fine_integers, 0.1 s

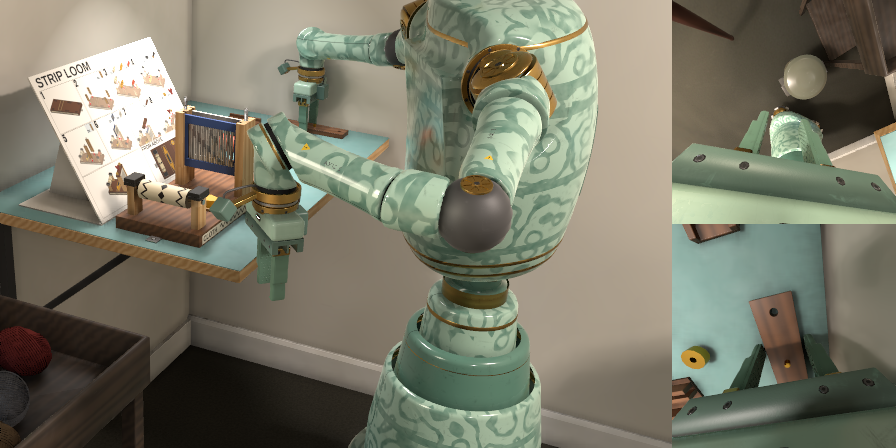R 229 -752 12, 0 1 -100, -50 -87 0, 55. L 431 325 125, 0 0 -100, 25 -97 0, 43. Base. Camera 568 1489 741, -17 -90 -40, -98 16 7
22945,-75223,1216,-30313,8056,9,5458,43123,32491,12451,31113,4034,48,4273,0,0,0

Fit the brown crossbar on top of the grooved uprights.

22974,-75230,1175,-30314,8065,2,1458,43126,32488,12445,31111,4035,44,4273,2,-19,-3
